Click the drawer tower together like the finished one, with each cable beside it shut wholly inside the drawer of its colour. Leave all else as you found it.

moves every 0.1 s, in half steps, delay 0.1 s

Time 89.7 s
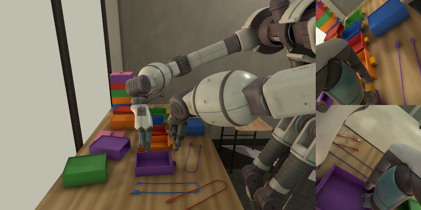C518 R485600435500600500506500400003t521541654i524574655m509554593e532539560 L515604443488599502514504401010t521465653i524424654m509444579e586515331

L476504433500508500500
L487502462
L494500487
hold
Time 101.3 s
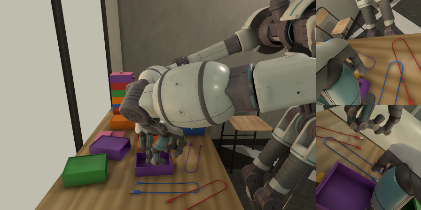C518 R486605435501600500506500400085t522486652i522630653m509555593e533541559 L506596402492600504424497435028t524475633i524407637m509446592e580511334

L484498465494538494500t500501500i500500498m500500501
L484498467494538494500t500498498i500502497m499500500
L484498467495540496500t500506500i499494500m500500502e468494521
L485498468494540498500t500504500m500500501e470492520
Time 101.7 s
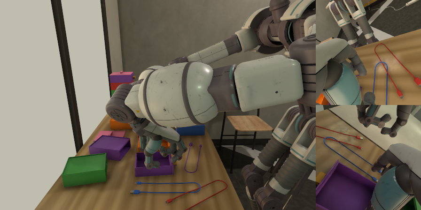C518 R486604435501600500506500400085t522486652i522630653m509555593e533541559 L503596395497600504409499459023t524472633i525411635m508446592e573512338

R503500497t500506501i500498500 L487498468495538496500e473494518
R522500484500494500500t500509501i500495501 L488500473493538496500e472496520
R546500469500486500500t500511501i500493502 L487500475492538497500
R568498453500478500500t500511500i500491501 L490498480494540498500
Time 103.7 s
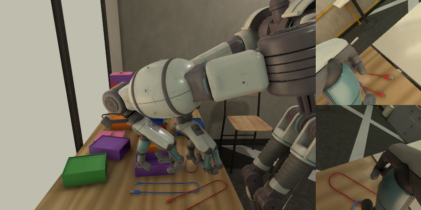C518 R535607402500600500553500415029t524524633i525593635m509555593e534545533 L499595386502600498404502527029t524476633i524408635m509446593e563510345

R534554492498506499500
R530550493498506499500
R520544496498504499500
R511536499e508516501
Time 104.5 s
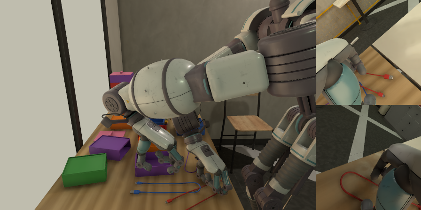C518 R542625400501600498549498413029t524524633i525593635m509555593e540556532 L499595386502600498404502527029t524476633i524408635m509446593e563510345

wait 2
Ri500500501
R502502501
R500490500
R500476500t500498504i499503504
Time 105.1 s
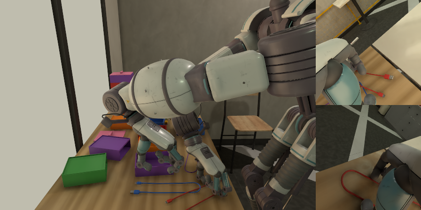C518 R542625400501600498549498413029t524524633i525592635m509555593e540557532 L499595386502600498404502527029t524476633i524408635m509446593e563510345

R500468500t498495509i498506509
R499472502502500501500t498495509i498505509
R499486502t497497506i499503506
R500496500502500501500
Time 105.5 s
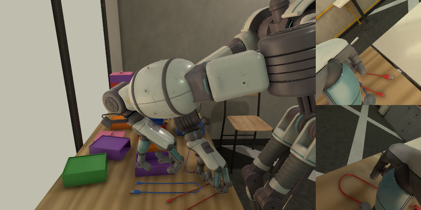C518 R542620401501600498549498413037t522519641i523598643m509555593e539555533 L499595386502600498404502527029t524476633i524408635m509446593e563510345

R500508500t499499502
R500514500t501499501
R500518500
R500518500
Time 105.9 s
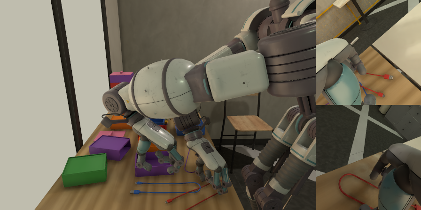C518 R542621401501600499549499413038t521518644i522599646m509555593e539555532 L499595386502600498404502527029t524476633i524408635m509446593e563510345

R500512500
R500512500
hold
Rt501499501
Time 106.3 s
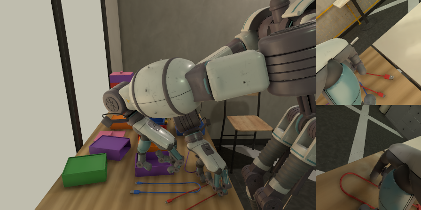C518 R542622401500600500549499413039t522518644i522599645m509555593e539555532 L499595386502600498404502527029t524476633i524408635m509446593e563510345

Rt501501498i500499498
R500510500t501507499i501493499m500500498
R500508500t502515497i502485497m500499496
R500508500t503525494i504476493
R500510500496500499500t504530490i505472489m500500496
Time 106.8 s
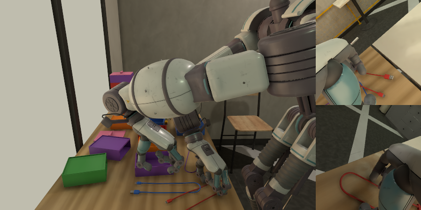C518 R542623401500600500549500413030t522523642i523592644m509554591e539555532 L499595386502600498404502527029t524476633i524408635m509446593e563510345

R500508500t503525490i504479490m500500496
R500506500t503518486i504485487
R500506500t500503493i501498493m500499500
R500506500t498488498i498512499m500500504
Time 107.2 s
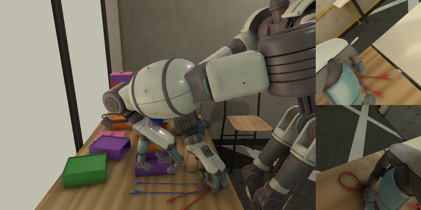C518 R542624400501600498549498413000t526549634i528568634m509554586e540557533 L499595386502600498404502527029t524476633i524408635m509446593e563510345

Rt497478501i495523503m500501506
Rt498477503i496523504m500500503
Rt499498502i499501503m500501503
Rt500504501i501495501m500500502
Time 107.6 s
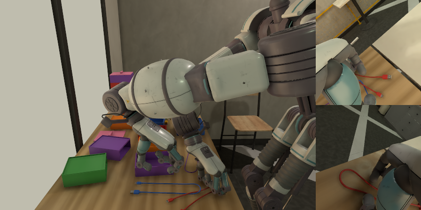C518 R542625400501600498549498413021t524530632i525588634m509554591e540557532 L499595386502600498404502527029t524476633i524408635m509446593e563510345

Rt501506499i501494498m500501500
Rt501497500i500503500m500500501
Rt500499500i500501500
Rt500499500i500497500m500499500
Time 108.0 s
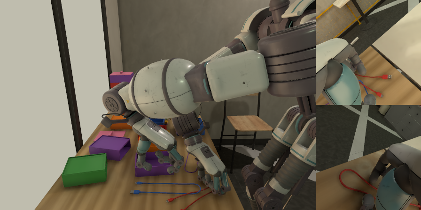C518 R542625400501600498549498413016t525533633i526584634m509555592e540557532 L499595386502600498404502527029t524476633i524408635m509446593e563510345

Rt501508497i502489496m500500497
Rt500501500i500499500m500500499
Rm500500501
Rm500500502
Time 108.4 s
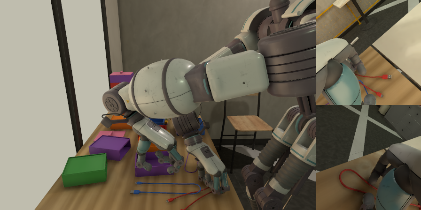C518 R542625400501600498549498413010t525536632i527578633m509554591e540557532 L499595386502600498404502527029t524476633i524408635m509446593e563510345

hold
hold
R500492500
R500484500e493488502
R500486500e493488502
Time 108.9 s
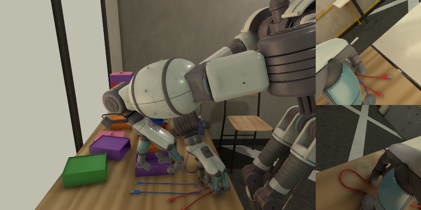C518 R542625400501600498549498413015t525533633i526583635m509554593e540557533 L499595386502600498404502527029t524476633i524408635m509446593e563510345

R500496500501500498500t500498500i500502500
Rt499494500i499506500
R500500500t500491501i499509500
Rt500493500
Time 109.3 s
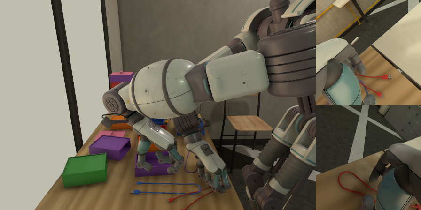C518 R542623400502600498549498413018t524531633i526585635m509554593e539556533 L499595386502600498404502527029t524476633i524408635m509446593e563510345

hold
hold
R500502500
R500512500
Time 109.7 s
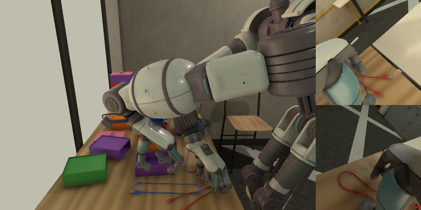C518 R542623401502600498549498413029t524524633i525592635m509554593e539556533 L499595386502600498404502527029t524476633i524408635m509446593e563510345

R500522500
R500520500
hold
hold
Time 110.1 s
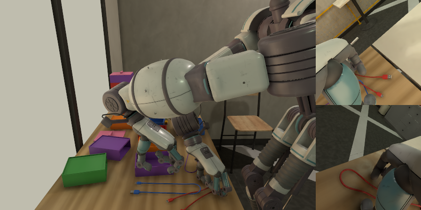C518 R542626400502600498549498413029t524524633i525592634m509554593e540557532 L499595386502600498404502527029t524476633i524408635m509446593e563510345

hold
Rt500503501i500497501
Rt500504501i500496501
Rt500505501
R500506500t500504500i501495500
Rt500504500i501495500
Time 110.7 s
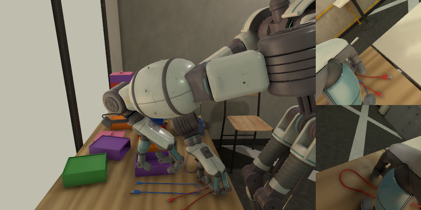C518 R542625400502600498549498413024t524527633i525589635m509554593e540557532 L499595386502600498404502527029t524476633i524408635m509446593e563510345

hold
Rt500503500i500496501
Ri500496501
Rt500503501i500496501
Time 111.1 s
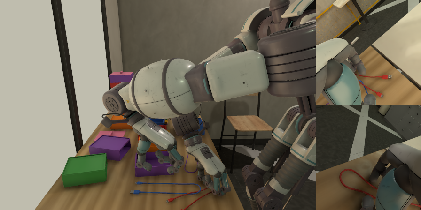C518 R542626400502600498549498413019t524530633i526584635m509554593e540557532 L499595386502600498404502527029t524476633i524408635m509446593e563510345

Rt500503500i501496500
Rt500504500i501496500
Ri501496500
Rt500503501i500496501
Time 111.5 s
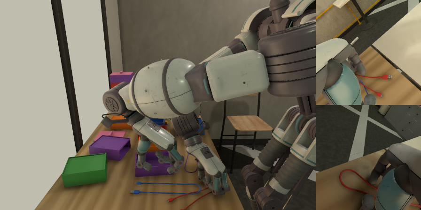C518 R542626400502600498549498413013t524534633i526579635m509554593e540557532 L499595386502600498404502527029t524476633i524408635m509446593e563510345

Rt500503501i500496501
Rt500503501i500496501
Rt500504500i501496500
Ri501495500
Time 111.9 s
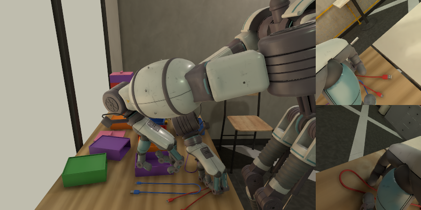C518 R542625400502600498549498413007t524537633i527574635m509554593e540557532 L499595386502600498404502527029t524476633i524408635m509446593e563510345

Rt500504500
Rt500504500i500496501
Ri500496501
Rt500504501i500496501
